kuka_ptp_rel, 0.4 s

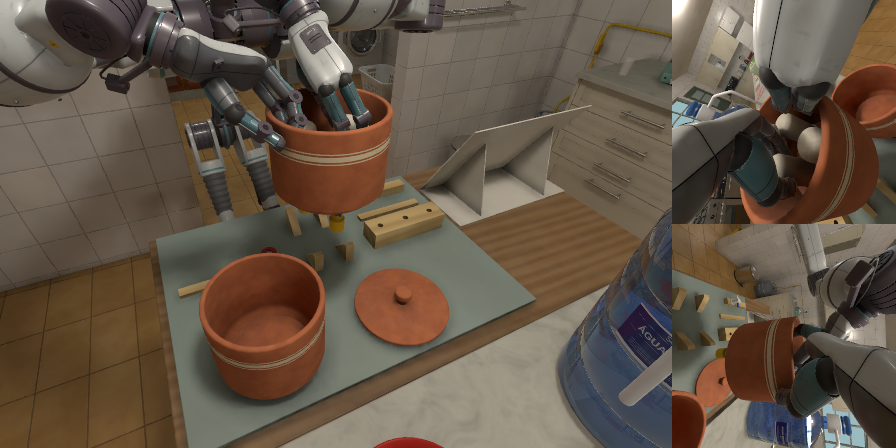R joints 116 54 -71 96 120 -56 -88, 797 -157 407, 66 30 -69, -36 93 6, 2, tips 23 49 152, 30 72 153, 6 72 157. L joints 126 20 -81 97 59 -105 56, 760 -25 378, 3 37 -93, -100 9 0, 39, tips 22 -29 153, 32 -87 154, 6 -91 155. Torso joints 463. Base. Camera 1257 -353 656, -64 42 -64, 53 85 2

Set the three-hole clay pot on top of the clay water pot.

R: PTP_REL {A1 0.01, A2 -0.05, A3 -0.02, A4 -0.04, A5 -0.02, A6 0.00, A7 0.01}
R: GRIP(0.0)
L: GRIP(24.4)
SET_base({forward 7.7, left 5.0, turn_left -1.45})
